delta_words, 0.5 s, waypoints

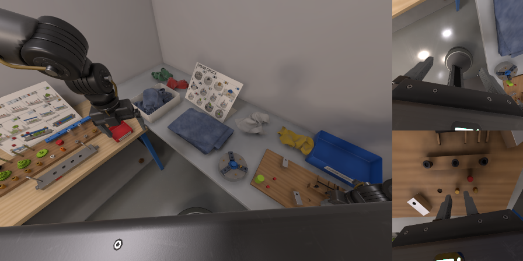R 615 696 84, 0 100 0, 90 0 -44, 29. L -259 390 293, 0 100 0, 96 0 28, 110. Base. Camera 759, 0 80 60, 100 0 0

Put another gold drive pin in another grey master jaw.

R down 31 tipaway 0 L right 0 B500500500
